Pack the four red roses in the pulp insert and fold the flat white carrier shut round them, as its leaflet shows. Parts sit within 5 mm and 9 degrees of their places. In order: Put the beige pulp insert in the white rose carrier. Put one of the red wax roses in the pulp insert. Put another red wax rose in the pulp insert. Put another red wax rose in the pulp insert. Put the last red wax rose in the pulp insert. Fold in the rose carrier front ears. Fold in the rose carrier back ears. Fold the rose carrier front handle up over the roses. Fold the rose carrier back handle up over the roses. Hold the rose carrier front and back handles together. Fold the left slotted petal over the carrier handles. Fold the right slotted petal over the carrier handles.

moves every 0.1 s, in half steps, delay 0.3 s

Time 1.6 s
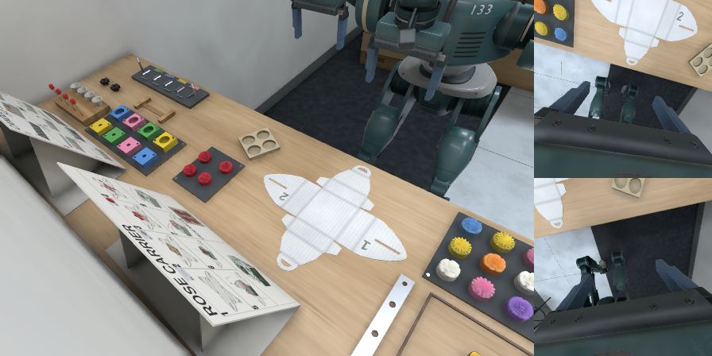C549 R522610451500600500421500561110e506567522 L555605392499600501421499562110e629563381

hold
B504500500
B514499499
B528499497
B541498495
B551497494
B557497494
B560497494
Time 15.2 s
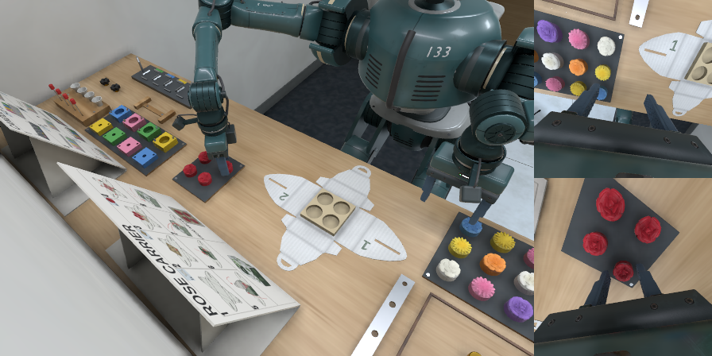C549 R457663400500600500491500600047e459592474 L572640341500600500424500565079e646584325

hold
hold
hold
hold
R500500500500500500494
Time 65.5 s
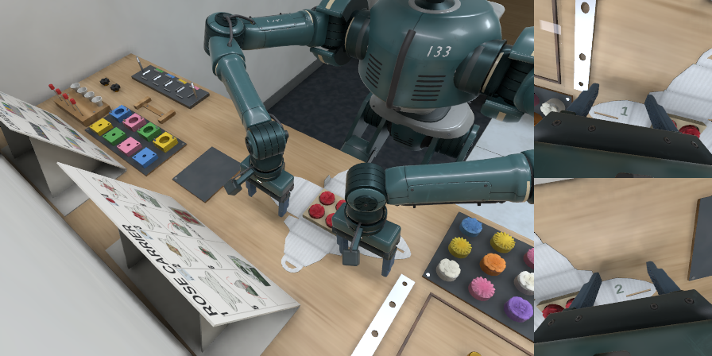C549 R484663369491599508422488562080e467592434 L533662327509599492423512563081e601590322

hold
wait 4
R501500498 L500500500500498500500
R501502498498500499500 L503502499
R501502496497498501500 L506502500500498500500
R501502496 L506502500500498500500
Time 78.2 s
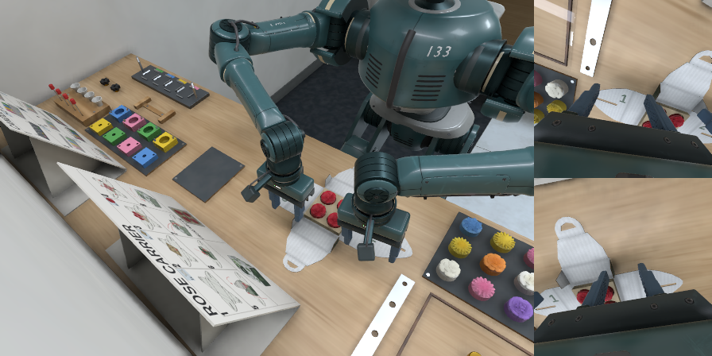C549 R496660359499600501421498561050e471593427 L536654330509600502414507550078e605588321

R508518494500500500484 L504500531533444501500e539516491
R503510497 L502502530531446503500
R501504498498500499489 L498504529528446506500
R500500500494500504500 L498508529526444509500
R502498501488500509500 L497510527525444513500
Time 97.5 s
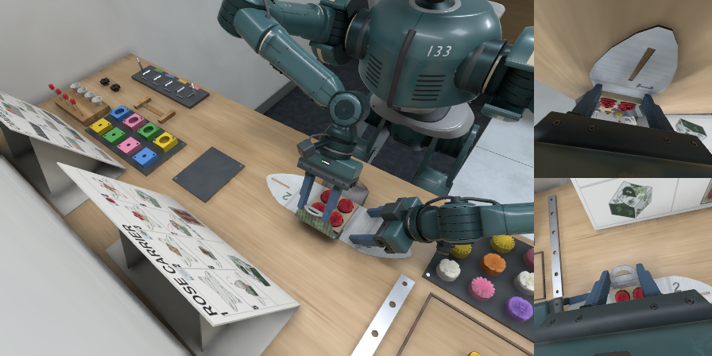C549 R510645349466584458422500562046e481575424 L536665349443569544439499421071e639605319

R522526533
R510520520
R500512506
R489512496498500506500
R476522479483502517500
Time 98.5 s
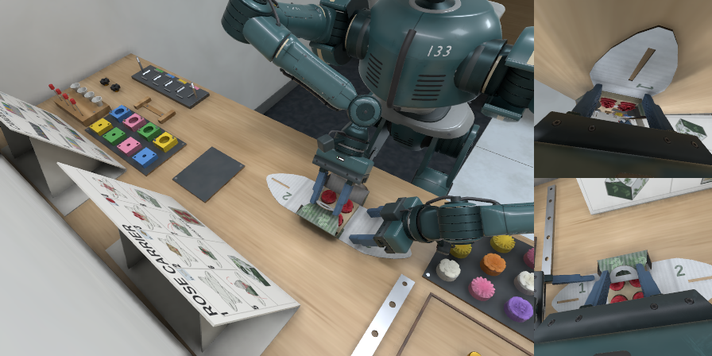C549 R515655355460576448421500562046e483576421 L536665349443569544439499421071e639605319

R491480495508502496500
R488462492513500492500
R486456486512500491500
R484462486
R487478489
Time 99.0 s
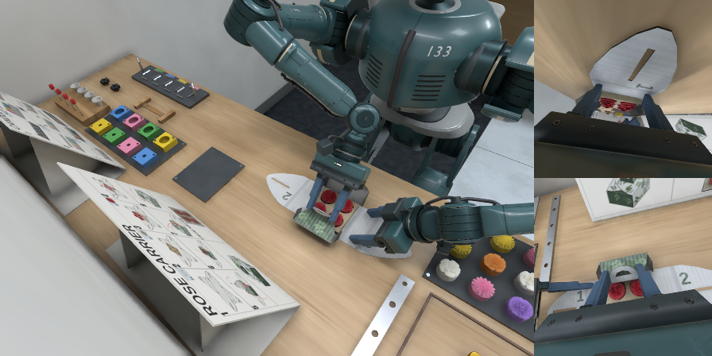C549 R513654353458574447421500562046e484577419 L536665349443569544439499421071e639606319

R493494495
hold
hold
R498502499500500500500
hold
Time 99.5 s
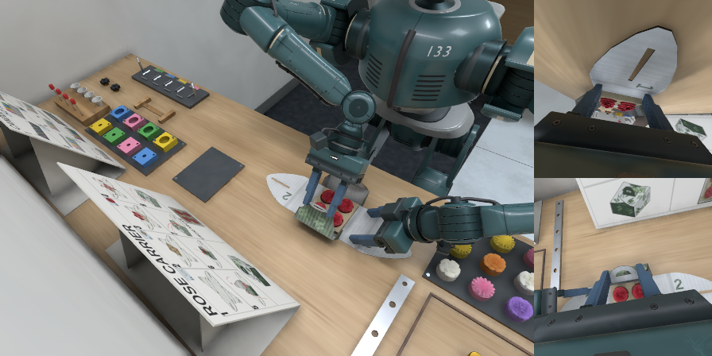C549 R511648351460577449421500562046e483573423 L536665349443569544439499421071e639606319

hold
hold
R499502497500500500510
hold
R499500497500500500509
R498500499
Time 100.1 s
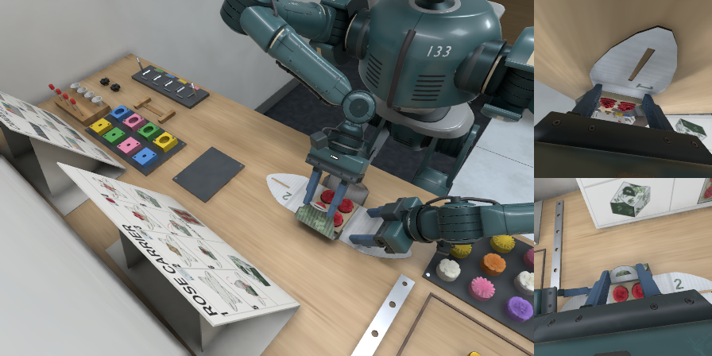C549 R512648351460576449421500562046e483573423 L536665349443569544439499421071e639606319

R497498501502500501505
R504488508503502499500
R507478515502502494503
R504476525505506485500
R494478530509512474505
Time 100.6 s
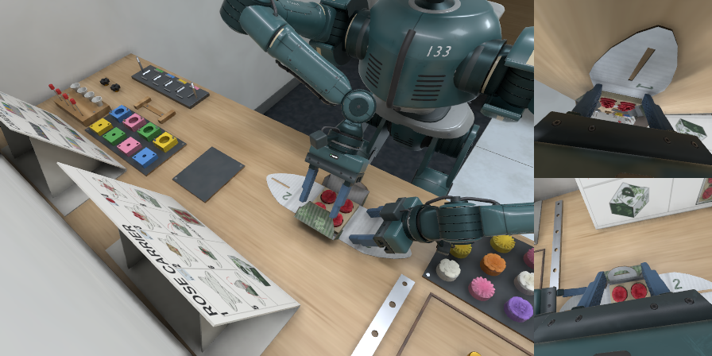C549 R511647352460577450421500562062e483573423 L536665349443569544439499421071e639606319

R482486532512516462500
R471492532516520450505
R468496531518522445500
R468496531518524445506
R468498529520524445500
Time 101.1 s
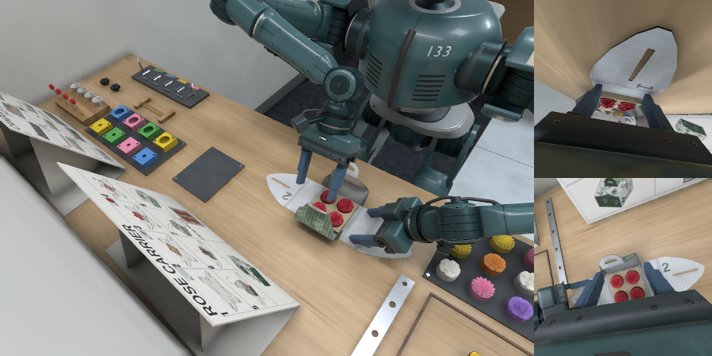C549 R510642359475588459430513570074e477572433 L536665349443569544439499421071e639606319

R472498524520522445505
R481504519518522443500e475544536
R489510513518524445506
R493514508518524445500
R494516504518524445505
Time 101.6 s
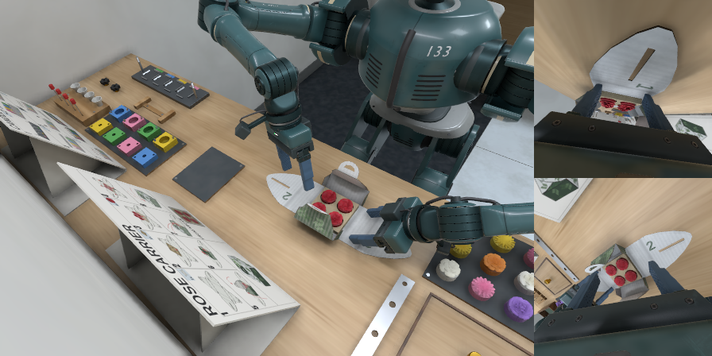C549 R502641367517596476459529587086e464584448 L536665349443569544439499421071e639606319

R494514504518522445500
R495512502518522445506
R493512502518522445500
R491512501518524445505e494544511
R491512501516522448500e495542513
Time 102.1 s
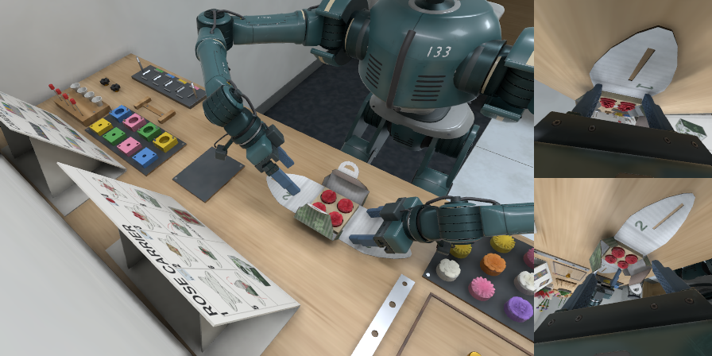C549 R501644370560578482496526597101e459598453 L536665349443569544439499421071e640606319

R491510501516520450500
R492508499512516460500
R494506498509512474500
R496502499505506487500 L506522502
hold
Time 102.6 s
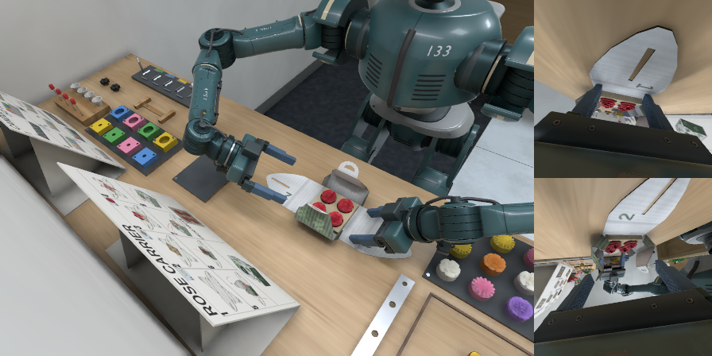C549 R499647371586545476524505597108e458611457 L536665349443569544439499421071e639605319

hold
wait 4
R512508496
R528514493500502500500
R544516484500504500500
R549514475
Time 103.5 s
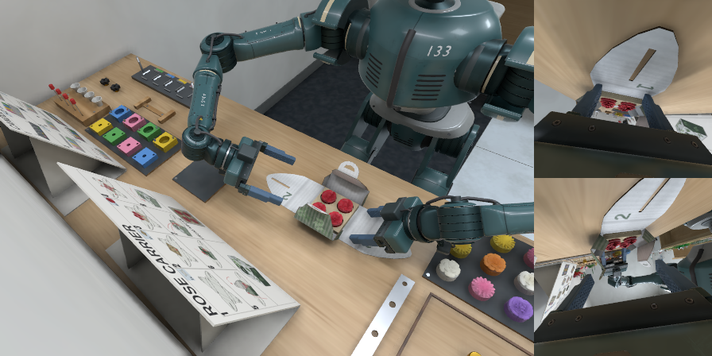C549 R498647371589538474528500596108e458614458 L536665349443569544439499421071e640605319

R549510469
R546506467e506496466
R537504486e502496488
R529500508e498496506
R529500527e495498526
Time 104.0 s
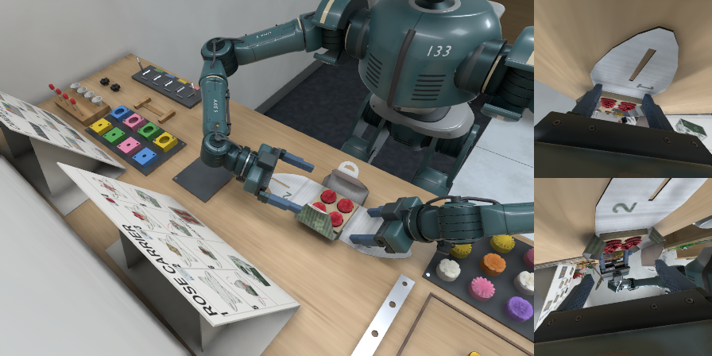C549 R510650366588538472530500595108e459617454 L536665349443569544439499421071e640605319

R532502535502502501500e494498534
R527502531503504499500e495498532
R520502520501508498500
R516502504500522500500
R512502490500534500500
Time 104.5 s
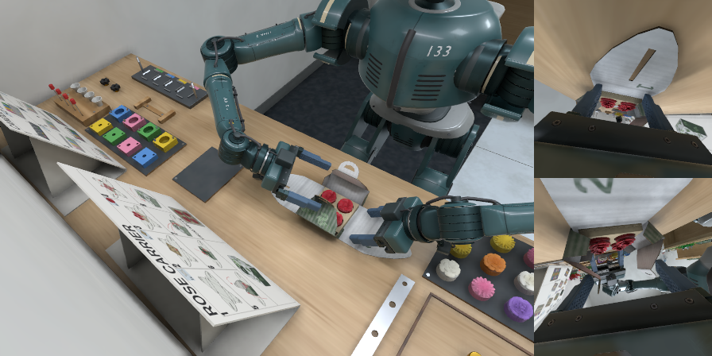C549 R519650369588538472531500595108e458615456 L536665349443569544439499421071e640605319

R511500483500540500500
R507502481500540500500
R497500480500528500500
R487500476501514498500
R487500478501506498500
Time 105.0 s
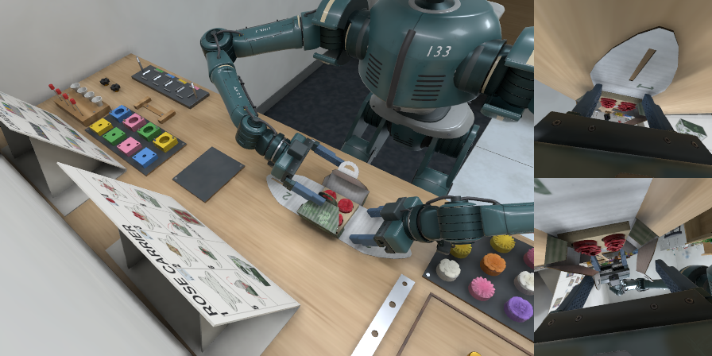C549 R524651369579538452552500585108e457614465 L536665349443569544439499421071e640606319

R487500483
hold
R498502495
hold
hold
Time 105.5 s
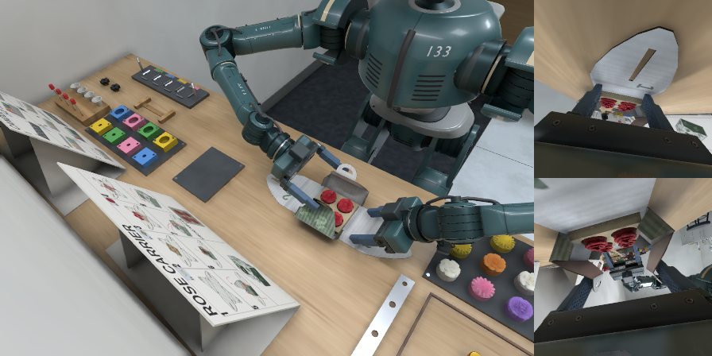C549 R522650364571537441564500577108e457613465 L536665349443569544439499421071e640606319

R500502500502500501490 L502510501
R500504500502500501490 L507498498499500496486
R499504497500500500490 L522480487499500497500
R500504500500500500490 L541464470498500499465
R500504500500500500490 L559460453500500500500
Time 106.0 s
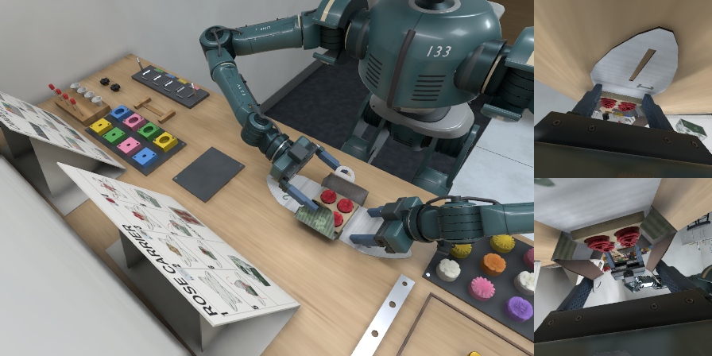C549 R522650364571538441564500577104e457613465 L536665349443570544439500421071e640605319

R500506500500500500471 L574462442503500499467
R500508500 L582472436
R500508500499500502470 L582482436
R500510500 L571498445
R500512500500500500475 L556512456
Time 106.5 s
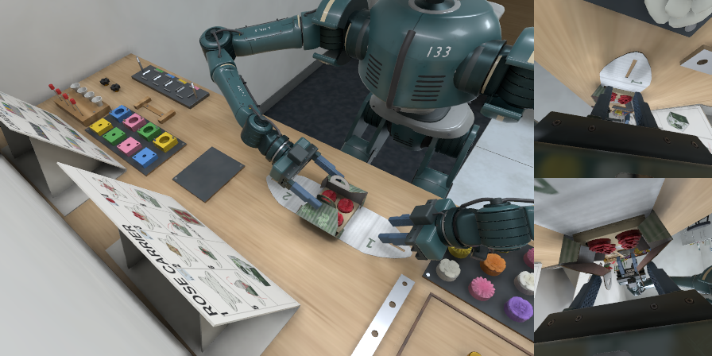C549 R521651364571538441564500577075e457614465 L549656339444570544439500421033e654605324

R500512500 L530512475
R500510500500500500481 L509506493
R500510500
R500510500500500500485
hold
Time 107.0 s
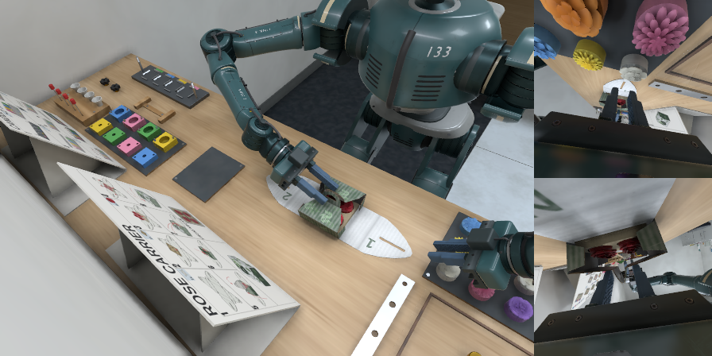C549 R522654364571538441564500577032e457615464 L566655326444570544439501421018e666608330

R501504498
R501504498500500500495
hold
hold
hold
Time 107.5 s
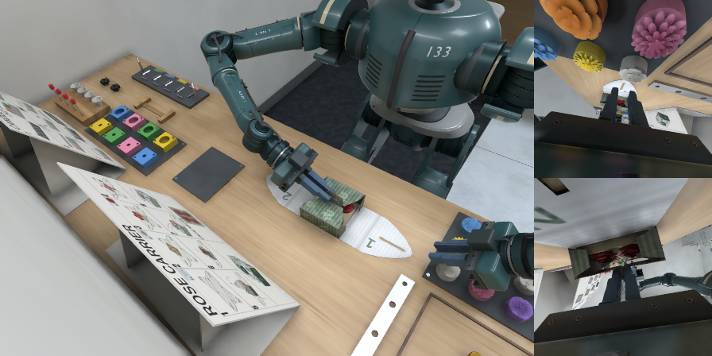C549 R521656364571538441564500577008e457616464 L566656327444570544439501421018e666608330

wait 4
R500494500
R499484502
R499470502e498472499
R500460500e497468501 Le500494500
R501454498
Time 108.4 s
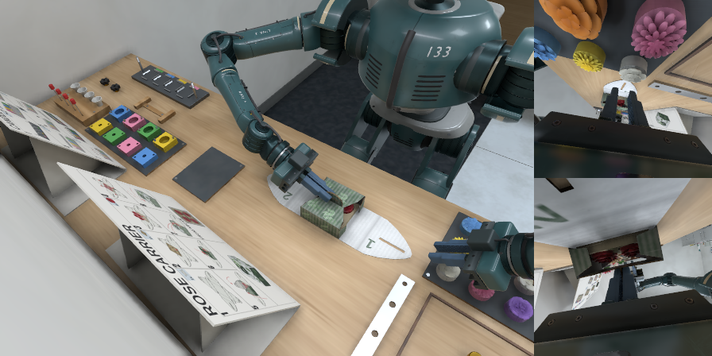C549 R522655364571538441564500577003e458616464 L566656326444570544439501421018e666608330

R502456501
R502468501
R500478500
R498488499
hold
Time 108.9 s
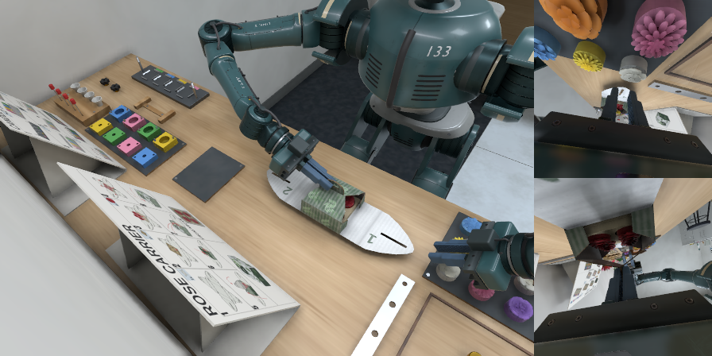C549 R522644364571538441564500577003e457609465 L566656326444570544439501421018e666607330

R500500500
hold
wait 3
L495508502500502500500
L488518504
L483528507499504502500
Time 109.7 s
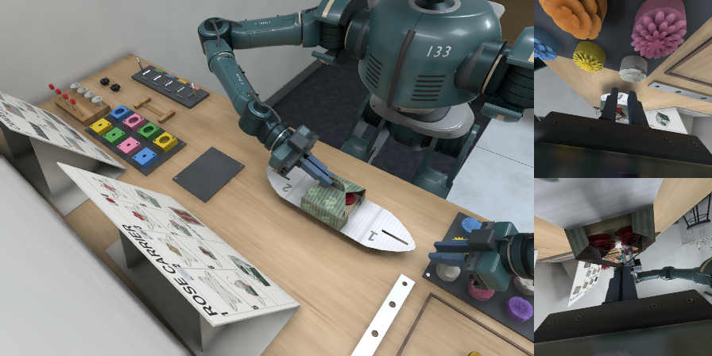C549 R522642364571538441564500577003e457608465 L566656326444570544439501421018e666607330

L478532509501504503500
L476524515501504503500
L475512517
R500502500 L479500516501500503500
R500506500 L485490514506500506500
